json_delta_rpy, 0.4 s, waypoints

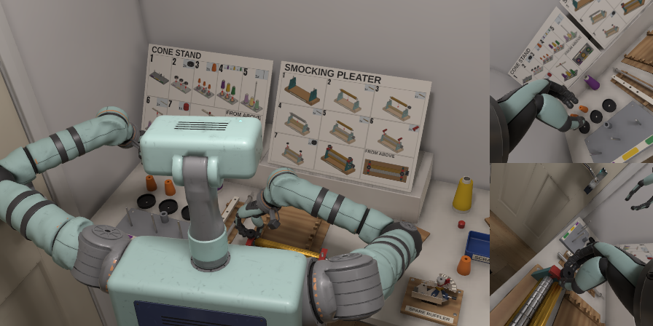R 410 39 916, 0 0 -100, 19 98 0, 19, tips 12 24 104, 20 54 105, 5 55 104. L 490 311 1067, 0 0 -100, -98 17 0, 25, tips 13 -20 104, 20 -58 105, 6 -58 105. Base. Camera -598 -271 1998, 75 23 -63, 22 -97 -9

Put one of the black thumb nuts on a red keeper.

{"right": {"position": {"x": -0.3, "y": 0.1, "z": 0.1}, "rotation": {"roll": -0.1, "pitch": 0.0, "yaw": 0.0}, "grip": 0.30, "thumb": {"thumb_x": 0.2, "thumb_y": -3.3, "thumb_z": 0.3}, "index": {"index_x": 0.3, "index_y": 2.8, "index_z": 0.0}, "middle": {"middle_x": -0.1, "middle_y": 2.9, "middle_z": 0.2}}, "left": {"position": {"x": -0.2, "y": 0.2, "z": 0.1}, "rotation": {"roll": 0.1, "pitch": 0.0, "yaw": 0.0}, "thumb": {"thumb_x": -0.2, "thumb_y": 0.2, "thumb_z": 0.0}, "index": {"index_x": -0.5, "index_y": 0.1, "index_z": 0.0}, "middle": {"middle_x": 0.0, "middle_y": -0.1, "middle_z": 0.0}}, "base": {"forward": 0.0, "left": 0.1, "turn_left": 0.0}}
